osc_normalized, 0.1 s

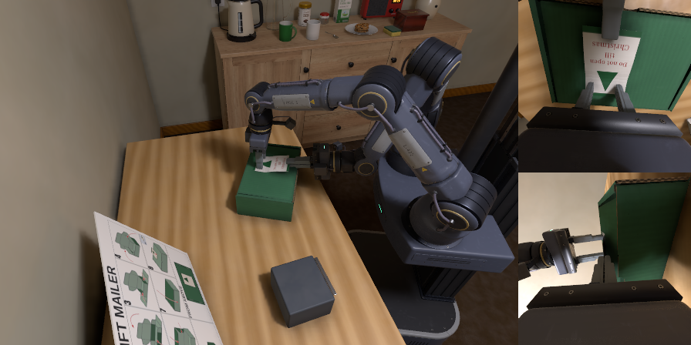R 473 4 101, 98 -6 -17, -17 1 -99, 0. L 566 -1 98, 0 0 -100, 6 100 0, 40. Base. Camera 473 760 758, 9 -73 -68, -99 -12 -1

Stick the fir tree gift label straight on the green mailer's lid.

[-0.002, -0.002, 0.011, -0.002, 0.000, 0.005, 0.71, 0.000, 0.000, 0.000, 0.000, 0.000, 0.000, 0.27, 0.000, 0.000, 0.000]
